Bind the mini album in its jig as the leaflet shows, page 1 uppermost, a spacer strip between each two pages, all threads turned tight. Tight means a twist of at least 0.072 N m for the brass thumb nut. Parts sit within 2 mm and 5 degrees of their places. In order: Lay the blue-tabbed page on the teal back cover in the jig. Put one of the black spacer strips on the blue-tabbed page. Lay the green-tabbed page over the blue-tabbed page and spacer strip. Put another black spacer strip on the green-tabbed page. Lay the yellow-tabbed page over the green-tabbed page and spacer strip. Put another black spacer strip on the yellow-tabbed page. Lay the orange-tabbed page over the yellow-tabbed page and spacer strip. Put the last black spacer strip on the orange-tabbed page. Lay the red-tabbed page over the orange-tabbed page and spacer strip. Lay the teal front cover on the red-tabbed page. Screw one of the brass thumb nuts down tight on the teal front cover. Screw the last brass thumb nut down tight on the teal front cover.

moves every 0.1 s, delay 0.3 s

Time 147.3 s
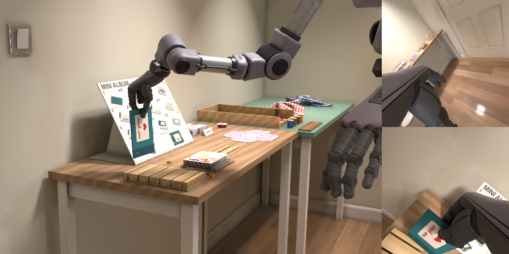C511 R463563631501600498411502546000t515539624i521553625m505552625r488542556l472540552e562525639 L559552419500600500588500548096t515512623i526395624m505394625r484394622l460398603e640520483

R526505533484505487500
R527511526480508484500
R527515522478511482500
R527517521476513480500
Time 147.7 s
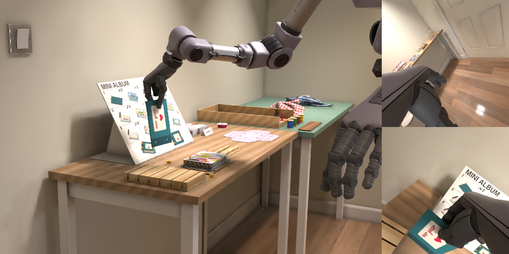C511 R474561649510599487413515548000t515539624i521553625m505552625r488542556l472540551e569518667 L559552419500600500588500548096t515512623i526395624m505394625r484394622l460398603e640520483

R528518520476516481500
R529519519476518482500
R530520519476520485500
R530520519477522487500
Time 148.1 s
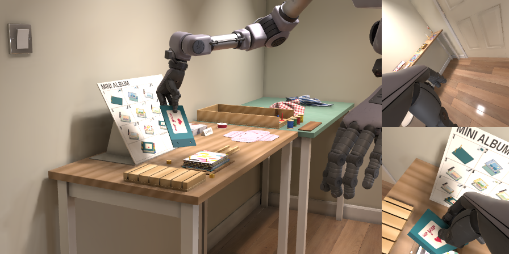C511 R487567657530584454430552549000t515539624i521553625m505552625r488542556l472540551e570501688 L559552419500600500588500548096t515512623i526395624m505394625r484394622l460398603e640520483

R529519518479524489500
R530519516481525490500
R531520516482527491500
R531519515483528492500
